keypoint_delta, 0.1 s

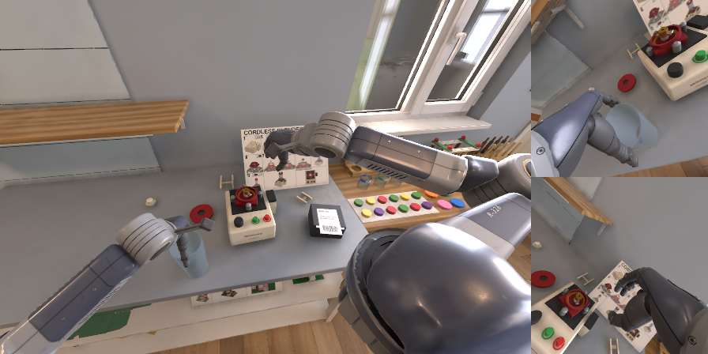R 26 322 467, -17 94 29, -42 -33 84, 38, tips 15 20 124, 24 74 126, 6 74 125, -10 40 66, -22 39 60. L -233 506 303, 0 100 0, 31 0 -95, 96, tips 15 12 123, 23 -105 125, 6 -106 126, -10 -40 66, -21 -39 59. Base. Head -33 39. Camera 653, 0 64 77, 100 0 0

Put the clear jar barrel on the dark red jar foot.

R500500500498498504502501496t500500500i500500500m500500500r500500500l500500500 L500500500500499503502499495t500496501i500505501m500505500r500500500l500500499 B500500500
